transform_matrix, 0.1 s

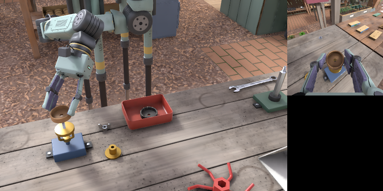R 621 -481 165, 51 -62 -59, -77 -64 0, 54. Camera 1230 -616 648, -67 43 -61, 54 84 0
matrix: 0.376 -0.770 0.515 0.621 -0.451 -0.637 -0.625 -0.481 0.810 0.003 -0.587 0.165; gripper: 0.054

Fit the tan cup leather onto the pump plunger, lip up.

matrix: 0.376 -0.771 0.515 0.620 -0.451 -0.637 -0.625 -0.482 0.810 0.003 -0.587 0.161; gripper: 0.051
